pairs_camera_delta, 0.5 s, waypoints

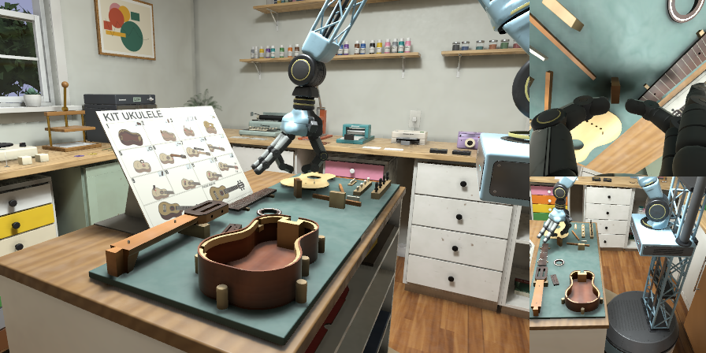R 92 -13 1060, -8 97 21, -98 -4 -18, 22, tips 0 -24 158, 30 117 164, 0 21 160, -30 117 164. Base. Camera 307, 1 -98 -22

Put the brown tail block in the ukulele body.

position x=+1 y=+24 z=+5 thumb thumb_x=+0 thumb_y=+0 thumb_z=+0 index index_x=+0 index_y=+4 index_z=-4 middle middle_x=+0 middle_y=+0 middle_z=+0 ring ring_x=+0 ring_y=+4 ring_z=-4
